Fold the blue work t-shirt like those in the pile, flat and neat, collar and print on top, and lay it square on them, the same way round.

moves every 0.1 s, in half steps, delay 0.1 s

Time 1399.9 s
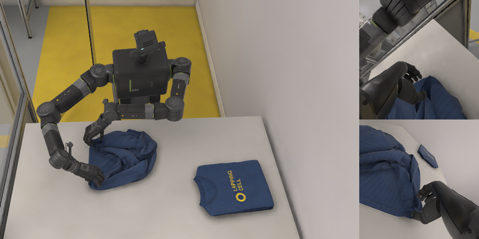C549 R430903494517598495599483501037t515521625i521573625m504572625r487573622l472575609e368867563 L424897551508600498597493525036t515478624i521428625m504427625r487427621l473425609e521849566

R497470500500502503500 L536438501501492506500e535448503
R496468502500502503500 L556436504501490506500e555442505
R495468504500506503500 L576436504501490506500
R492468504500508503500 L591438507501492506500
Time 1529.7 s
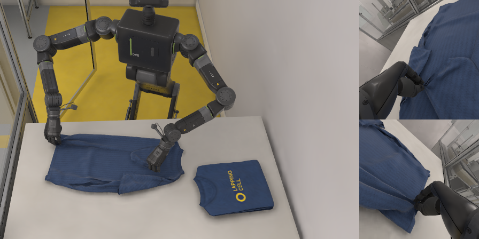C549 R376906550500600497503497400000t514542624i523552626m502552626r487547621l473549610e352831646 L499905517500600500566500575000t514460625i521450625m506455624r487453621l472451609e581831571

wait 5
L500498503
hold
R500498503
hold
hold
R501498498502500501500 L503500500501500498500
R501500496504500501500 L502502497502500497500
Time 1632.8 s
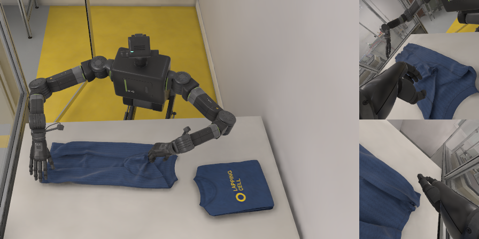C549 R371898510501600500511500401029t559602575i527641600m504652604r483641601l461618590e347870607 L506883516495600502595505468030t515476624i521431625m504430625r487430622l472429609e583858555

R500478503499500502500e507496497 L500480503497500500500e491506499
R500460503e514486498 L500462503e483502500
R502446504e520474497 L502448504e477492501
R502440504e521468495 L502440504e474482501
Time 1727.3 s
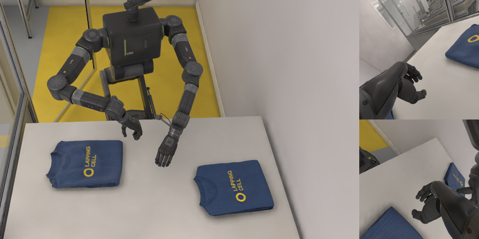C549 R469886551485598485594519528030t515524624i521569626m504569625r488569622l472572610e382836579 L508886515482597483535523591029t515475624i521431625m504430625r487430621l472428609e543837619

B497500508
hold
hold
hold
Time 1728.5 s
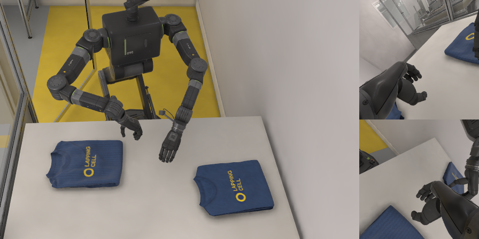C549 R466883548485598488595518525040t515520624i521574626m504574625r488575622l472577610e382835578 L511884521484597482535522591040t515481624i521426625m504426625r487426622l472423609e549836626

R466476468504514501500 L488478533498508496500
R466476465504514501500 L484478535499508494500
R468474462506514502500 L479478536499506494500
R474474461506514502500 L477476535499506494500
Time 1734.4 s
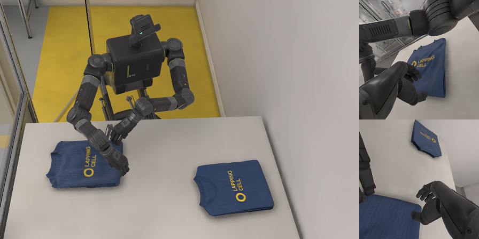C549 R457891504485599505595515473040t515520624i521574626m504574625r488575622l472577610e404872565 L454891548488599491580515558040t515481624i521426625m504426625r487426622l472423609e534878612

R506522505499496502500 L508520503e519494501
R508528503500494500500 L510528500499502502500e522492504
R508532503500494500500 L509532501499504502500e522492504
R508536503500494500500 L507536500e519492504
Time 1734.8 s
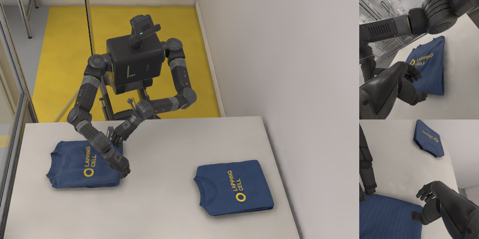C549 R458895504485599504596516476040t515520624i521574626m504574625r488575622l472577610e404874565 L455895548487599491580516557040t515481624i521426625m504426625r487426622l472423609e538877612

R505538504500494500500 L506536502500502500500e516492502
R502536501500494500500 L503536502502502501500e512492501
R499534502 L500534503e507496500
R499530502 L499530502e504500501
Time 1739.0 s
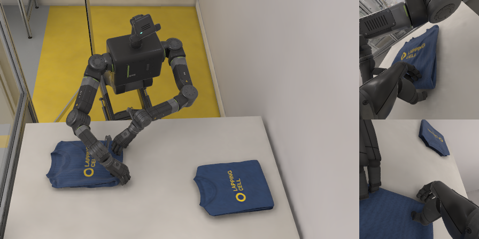C549 R457911504490600501597510480041t515519624i521575626m504574625r488575622l472577610e401883568 L455911547491599494582510556039t516480625i521426625m504426625r487426621l472423609e540872612

Rt500500501 L502506504501500498500m500498501
Ri500499500 Li500499500
Rt499501501
Ri500498500 L502508501
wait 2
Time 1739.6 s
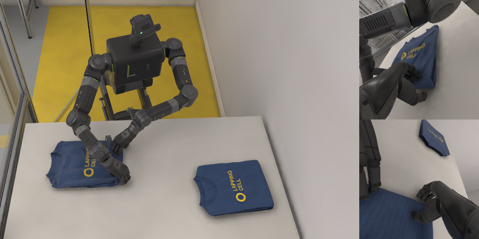C549 R457911504490599501597510480040t515519625i521575625m504574625r488575622l472577610e401883568 L455911547491599494582511556040t515481624i521426625m504426625r487426621l472423609e540873612

Rt500506499i500496500m500496500r500494500l500496500 Lt500495500i500505500m500504500r500505500l500505500
hold
Ri500496500m500496500r500494500 Li500505500m500505500r500505500l500505500
Rt500501500i500496500m500496500r500494500l500496500 Lt500496500i500505500m500504500r500505500l500505500
Rt500499500i500496500m500496500r500494500l500496500 Lt500496500i500505500m500504500r500505500l500505500
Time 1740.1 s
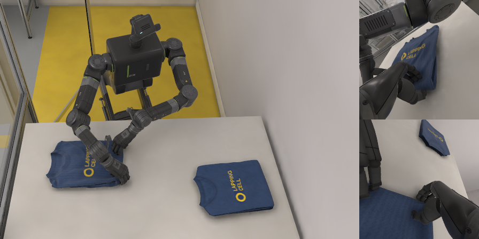C549 R457911504490599502597510480034t515521624i521570625m504570625r488569622l472573610e401883568 L455911547491599494582511556033t515477624i521429626m504429625r487430622l472428609e540873612

Ri500496500m500496500r500494500l500495500 Lt500496500i500506500m500504500r500505500l500505500
Rt500501500i500496500m500496500r500494500l500495500 Lt500496500i500506499m500504500r500505500l500505500
Rt500501500i500496500m500496500r500494500l500494500 Lt500496500i500507499m500504500r500505500l500505500
Ri500496500m500496500r500494500l500494500 Lt500496500i500507499m500504500r500506500l500505500
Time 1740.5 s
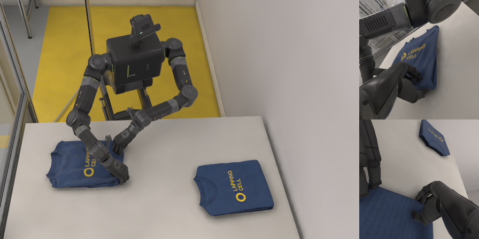C549 R457911504490599502597510480031t515520624i521565625m504565625r488562622l472567610e401883568 L455910547491599494582511556025t515473624i521432626m504433625r487435622l472435609e540873612

R500508503i500496500m500496500r500494499l500494500 L504510505t500496500i500503500m500504501r500506500l500505500
Ri500496500m500496500r500494499l500494500 Lt500495500i500499500m500504501r500506499l500505500
Ri500496500m500496500r500494500l501494500 Lt500495500i500499500m500505500r501507499l500506500
Ri500496500m500496500r500495500l501494499 Lt500495500m500501500r501507499l500506500
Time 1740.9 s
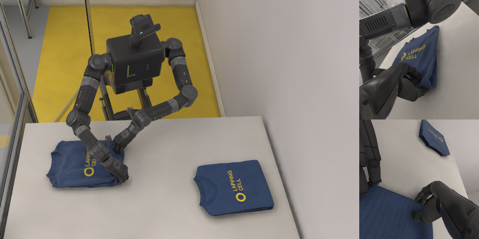C549 R457911504490599501597510480026t515519624i521560625m504560625r488554621l472559610e401883568 L455910547491599494582511556018t515469625i521435626m504436626r487441622l472441609e540873612

Ri500496500m500495500r500495500l500494499 Lt500494500l500506500
Ri500496500m500495500r500496500l500494500 Lt501494500r500505500l500506500
Ri500495500m500495500 Lt501493500r500505500
Ri500495500m500495500 Lt501492499r500506500
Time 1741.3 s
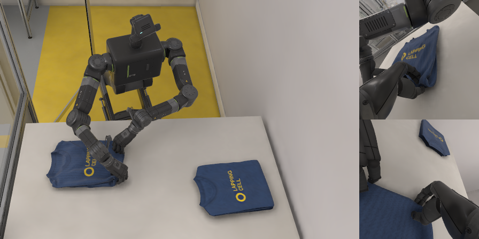C549 R457911504490599501597510480021t515519624i521556625m504555625r487548622l472552609e401883568 L455910547491599494582511556014t514464625i521434626m504436626r488447622l472449610e540873612

Ri500495500m500495500 L503510502t501491499
Ri500494499m500495500l500499500 Lt501492499
Rt500512499i500496499m500498499 Lt501493499
Rt502526495i499490496m500495497 Lt502486494i500508498m500504498r500491499l500489500
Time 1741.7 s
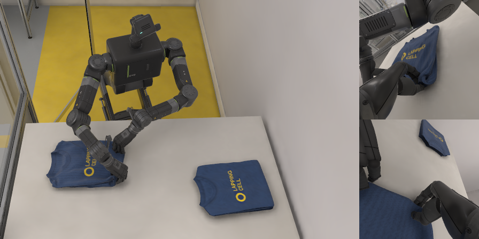C549 R458911504490599501597510480016t515519624i521550626m504549626r487547622l472549609e401883568 L455910547491599494582511556009t514459626i521434626m504436626r487451623l472451609e540872612

Rt503538488i498484492m501492495 Lt504473488i499516496m500510497r500492499l500490500
R499508502t504539485i498483491m501490495 Lt505464482i499521493m500512496r500494499
Rt504535486 Lt505467483
hold
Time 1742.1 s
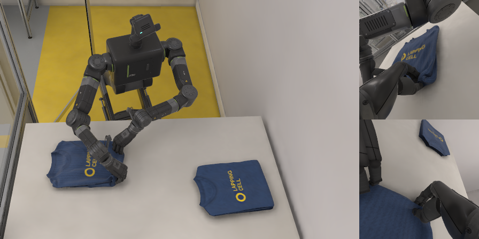C549 R457911505490599502597510480004t515528624i521547624m505547624r487547622l472549609e401883568 L455910547491599494582511556002t514453624i521436625m503437625r487443622l472441609e539872612

Rt503535486i497482491
hold
hold
Rt503536485
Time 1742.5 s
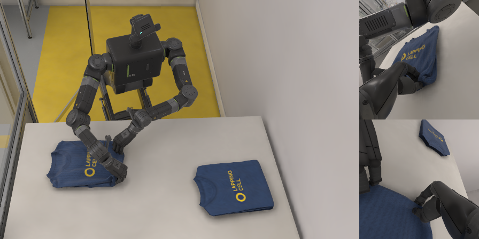C549 R457911505490599501597510480003t516529624i522547625m507547625r487547622l472549609e401883568 L455910547491599494582511556001t513453624i521436625m503437625r487443622l472441609e539873612

hold
hold
R502506501
hold
R502508501
hold
hold
Lm501511496
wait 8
R502502501 L505506504
R503498502 L505500504e501486498
R506490502 L506490502e505476496
R506480502500500500500 L509480501e505470496
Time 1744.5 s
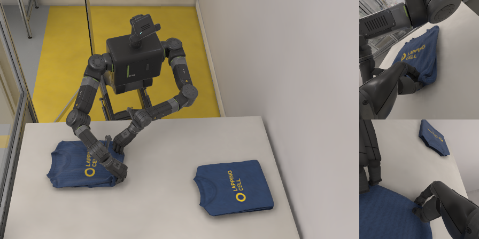C549 R457910504490599502597510480003t516529624i522547625m507547625r487547622l472549609e401883568 L455910547491599494582510556001t514453624i521436625m504437625r487443622l472441609e540872612

R509472501502502501500 L510474503e508466496
R513468502 L513468502e508458499
R516470502500502500500 L516470502500502500500e510466500
R518470498500504500500 L520470500e512470501
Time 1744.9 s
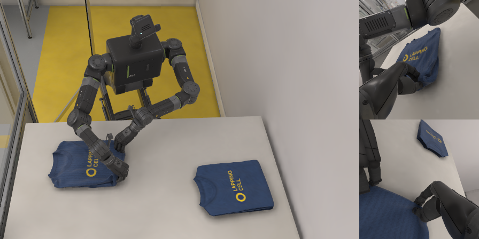C549 R459906504490599503597511479003t516529624i522547625m507547625r487547622l472549609e402881567 L457905547492600495582510556001t514453624i521436625m504437625r487443622l472441609e542865611

R521474498500506500500 L526476499e513480502
R525476496500506500500 L530478497
R527478497 L530480497
R526482499500504500500 L527484497
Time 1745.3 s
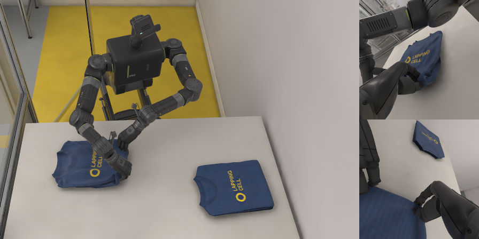C549 R463901503490599503596511476003t516529624i522547625m507547625r487547622l472549609e406878566 L462901546492600495583510556001t514453624i521436625m504437625r487443622l472441609e545860612

R518486498 L523488499
R513492499 L516492499
R507496500500502500500
hold
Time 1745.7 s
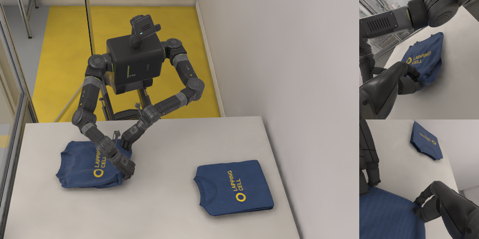C549 R467899502490599504596511474003t516529624i522547625m507547625r487547622l472549609e409875565 L466899545492600495583510556001t514453624i521436625m504437625r487443622l472441609e548859613

R500498503 L502498504
hold
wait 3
L502500501
hold
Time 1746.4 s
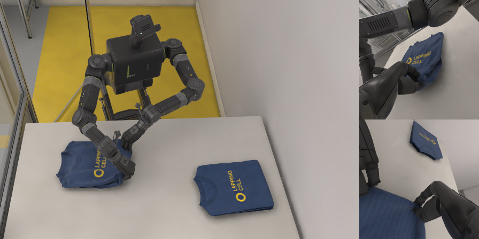C549 R467899502490599504596511473003t516529624i522547625m507547625r487547622l472549609e410875565 L466899545492600495583510556001t514453624i521436625m504437625r487443622l472441609e548859613

hold
hold
R504496501 L506496502500502500500
R508494499498502499500 L510494500
R514492498498504499500 L517492497
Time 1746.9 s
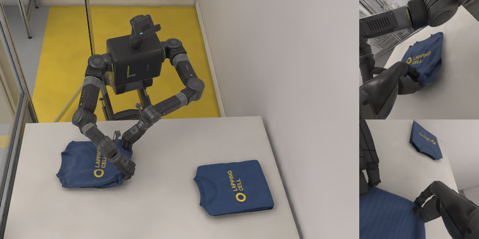C549 R467899502490599504596510473003t516529624i522547625m507547625r487547622l472549609e410875565 L467899545492600495583510555001t514453624i521436625m504437625r487443622l472441609e548860613

R518492496498506499500 L524492495501502498500
R524490495498508499500 L530490492
R527488493498510499500 L536488491501504498500
R530486489497510498500 L540486489
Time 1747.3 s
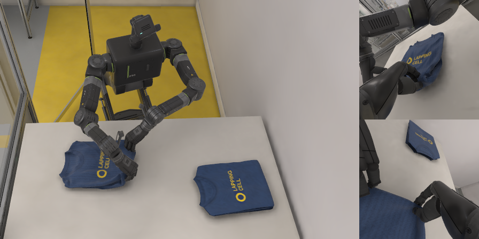C549 R471897501491600503595509469003t516529624i522547625m507547625r487547622l472549609e412874564 L472898543493600496584508554001t514453624i521436625m504437625r487443622l472441609e549859613

R531486491497510498500 L541486488501504498500
R531486491498510496500 L540486489500504497500
R530486489498510496500 L541486488500504497500
R531484491497510498500 L541486488501504498500
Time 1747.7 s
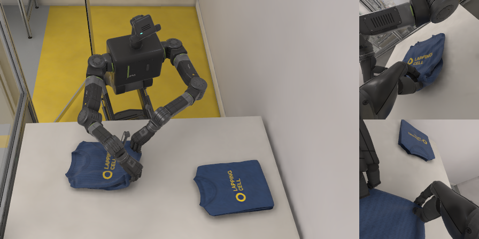C549 R477895498494600503592507462003t515529624i522547625m507547625r487547622l472549609e417872564 L480895540494600496585507552001t514453624i521436625m504437625r487443622l472441609e551859614

R531486491498510499500 L540486489501504498500
R531486491498510499500 L540486489
R529486491497510498500 L539486491501504498500
R525488493497508498500 L533488492
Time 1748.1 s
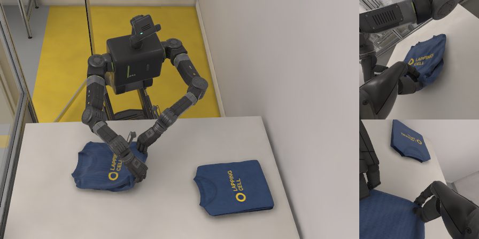C549 R483893495495600502590505456003t515529624i522547625m507547625r487547622l472549609e422869564 L488893537495600497587506550001t514453624i521436625m504437625r487443622l472441609e552858614

R519490494498506499500 L525488493
R515492496498506499500 L518492496498502499500
R513492499498504499500 L514494498
L509496501
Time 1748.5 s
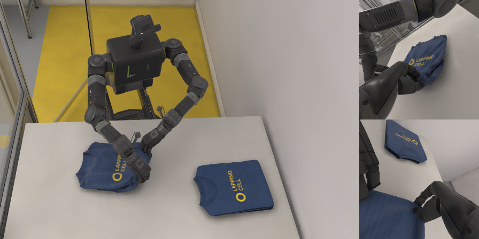C549 R487892493497600501588503452003t515529624i522547625m507548625r487547622l472549609e426867564 L492892536495600497588506548001t514453624i521436625m504437625r487443622l472441609e552858614

hold
R500498503
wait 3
B502501501
B509505503
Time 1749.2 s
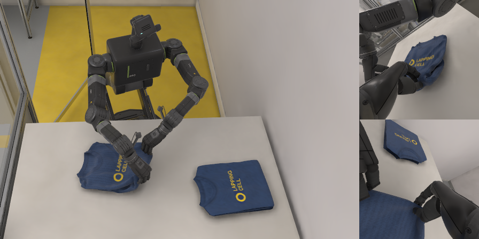C549 R487892493497600501587503452003t515529624i522547625m507548625r487547622l472549609e426867564 L493891535495600497588506548001t514453624i521436625m504437625r487443622l472441609e552858614

B521512506
L508502499502500501500 B532519509
L510502497 B541524511
B546527513
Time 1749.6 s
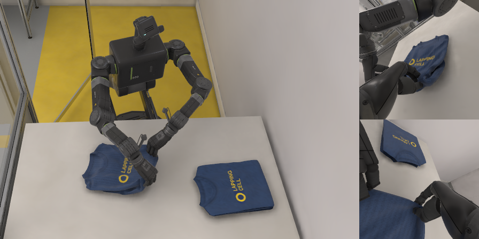C549 R498891489497600501588503453003t515529624i522547625m507548625r487547622l472549609e437867558 L503891531496600497587505549001t514453624i521436625m504437625r487443622l472441609e560858610

B547528514
B544526513
B539523511
B531518509
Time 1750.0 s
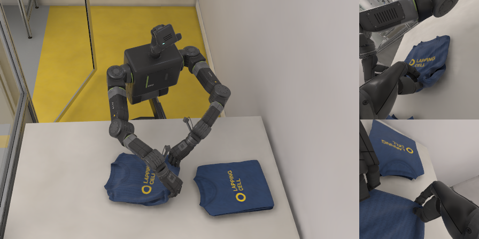C549 R526892476496600501590504457003t515529624i522547625m507548625r487547622l472549609e460867543 L529892518495600498585506553001t514453624i521436625m504437625r487443622l472441609e582858601

B520511506
B509505504
B507501511
B514500527
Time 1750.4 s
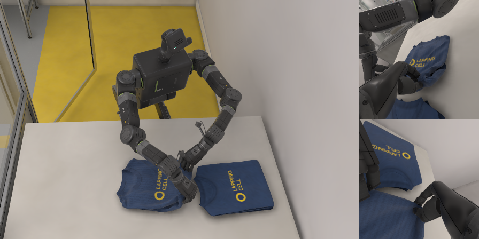C549 R539892471496600501591504459003t515529624i522547625m507548625r487547622l472549609e472867536 L541892513495600497584506555001t514453624i521436625m504437625r487443622l472441609e593857597

B523501542
R512508497502500501500 B528503548
B525503542
B516501527
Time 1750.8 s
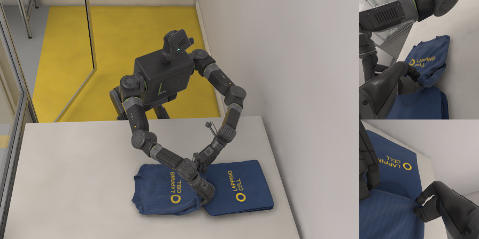C549 R563892469497600501595503469003t515529624i522547625m507548625r487547622l472549609e491867527 L561892512496600497577505564001t514453624i521436625m504437625r487443622l472441609e603858600

R489486509
hold
hold
hold
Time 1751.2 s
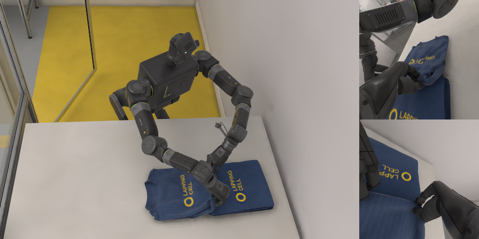C549 R574891470497600500596503473003t516529624i522547625m507547625r487547622l472549609e498867523 L569891512496600496574506567001t513453624i521436625m504437625r487443622l472441609e609857602

hold
hold
hold
hold
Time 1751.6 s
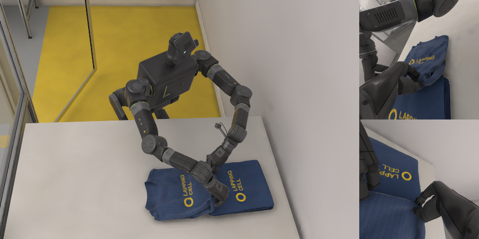C549 R575892469497600501596503473003t516529624i522547625m507547625r487547622l472549609e499867524 L570892512496600497574505567001t513453624i521436625m504437625r487443622l472441609e608858602

hold
hold
hold
hold
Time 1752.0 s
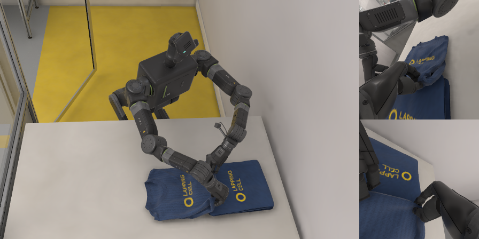C549 R574891469497600500596503473003t516529624i522547625m507547625r487547622l472549609e498867524 L570891512496600497574505567001t513453624i521436625m504437625r487443622l472441609e608858602

B501502501
B507510507
B516522517
B524533525
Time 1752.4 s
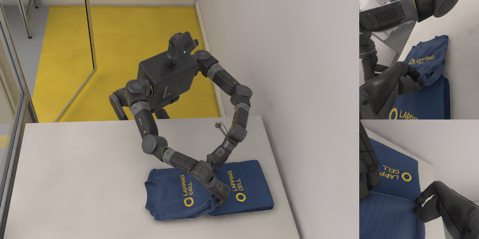C549 R576891470497600500597503474003t516529624i522547625m507547625r487547622l472549609e502867524 L572891512496600497574505568001t513453624i521436625m504437625r487443622l472441609e611858603

B527538529
B526537527
B519527520
B510514510
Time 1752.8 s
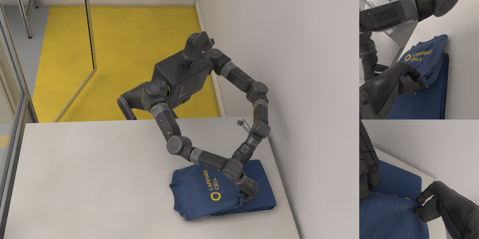C549 R612892478496600500598504482003t516529624i522547625m507547625r487547622l472549609e531867525 L604892519495600496568506574001t513453624i521436625m504437625r487443622l472441609e633858613

hold
hold
hold
hold
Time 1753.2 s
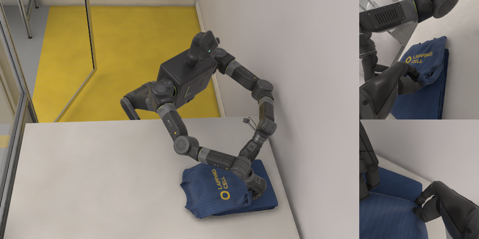C549 R617891479497600500599503484003t516529624i522547625m507547625r487547622l472549609e536867525 L608891521496600496567505574001t513453624i521436625m504437625r487443622l472441609e638857615

hold
hold
hold
hold
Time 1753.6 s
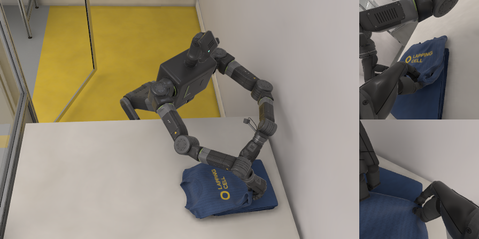C549 R618892480497600500599503484003t516529624i522547625m507547625r487547622l472549609e537867525 L609892521496600496566505575001t513453624i521436625m504437625r487443622l472441609e637858615

hold
hold
hold
hold
hold
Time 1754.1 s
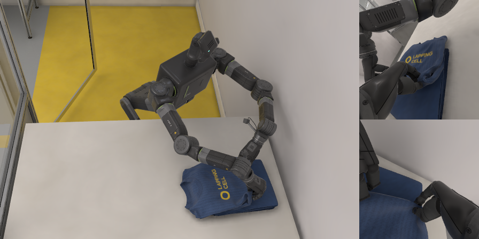C549 R618891479497600500599503484003t516529624i522547625m507547625r487547622l472549609e537867525 L609891521496600496566505575001t513453624i521436625m504437625r487443622l472441609e637858615

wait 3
R502496504 L504498505
R506496505 L508498506
R514496508500502500500 L515498506501498498500
R519498508 L520496507
R523498509500504497500 L524498508501498498500
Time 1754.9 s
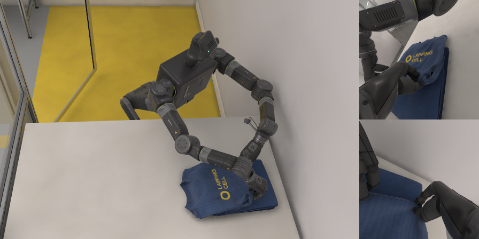C549 R619891480497600500598503483003t516529624i522547625m507547625r487547622l472549609e538866526 L611892522497600497566505575001t513453624i521436625m504437625r487443622l472441609e638858615

R527498510 L527498510501498498500
R529498511500504497500 L530500509502496497500
R531498512498504499500 L532500511
R527500510498506499500 L532500511502496497500
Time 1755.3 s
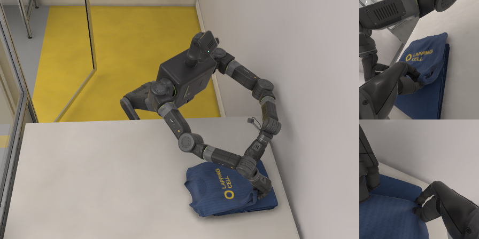C549 R625892481498600500598502481003t516529624i522547625m507548625r487547622l472549609e542865528 L616892523498600498565503576001t513453624i521436625m504437625r487443622l472441609e639857616

R527502510500506497500 L530502509
R526502509 L529502508502496497500
R526504509500504497500 L527504507
R526504509 L527504507502496497500
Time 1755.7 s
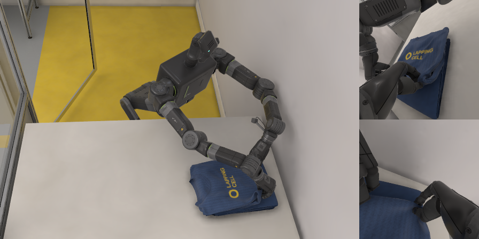C549 R631893482499600500597501478003t516529624i522547625m507548625r487547622l472549609e546863530 L622893524500600499563501578001t513453624i521437625m504437625r487443622l472441609e640857618

R526508509498504499500 L527508507504494498500
R521510508 L524512508504494498500
R517514507500502497500 L521514505504496498500
R514514508 L516514505502496497500
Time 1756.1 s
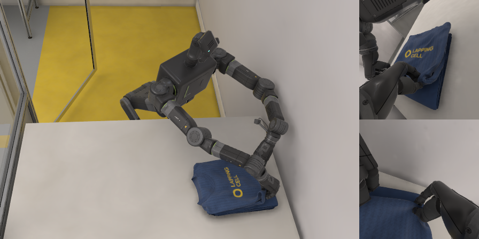C549 R636895483500600500597500476003t516529624i522547625m507548625r487547622l472549609e551860534 L628895525501600502560498580001t513453624i521437625m504437625r487443622l472441609e641857618

R513514507 L514514505502496497500
R511510505498502499500 L512512504502496497500
R508508506 L512510504
R504506505 L508508503501498498500
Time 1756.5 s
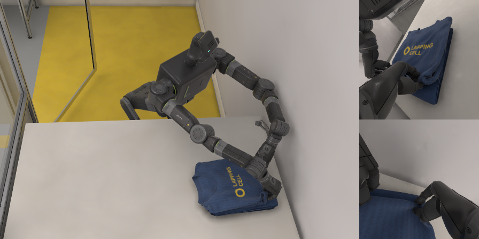C549 R639898483501600500597499475003t516529624i522547625m507548625r487547622l472549609e555858537 L631898525503600504558495581001t513453624i521437625m504437625r487443622l472441609e641858618

R501506506 L505506504
hold
hold
hold
Rt503532488i497486493m498492496r500502500l499502500 Lt506473486i499516494m501509496r500499500l500499500
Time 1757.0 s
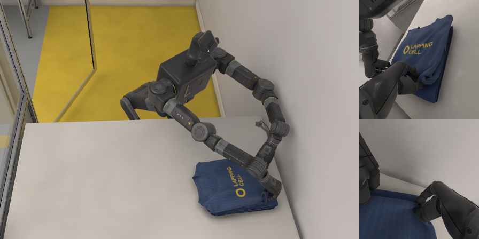C549 R639899483501600499597499474003t516529624i522547625m507548625r487547622l472549609e556856538 L631899525503600504558495581001t513453624i521437625m504437625r487443622l472441609e640859618

Rt501516495i499504500m498505499r500507500l497511501 Lt504494496i499505498m500501499r500492501l499492500
R499498504t500497500i499519501m498524502r499522500l498523501 Lt502518501i500493500m500492500r500485500l500489500
Rt500488501i500521501m500524500r499524500l501524500 Lt502523500i500489500m500489500r501488500l499486500
Rt500484501i499518499m500519499r501517500 Lt501528500i500488501m500489501r500490500l501490500
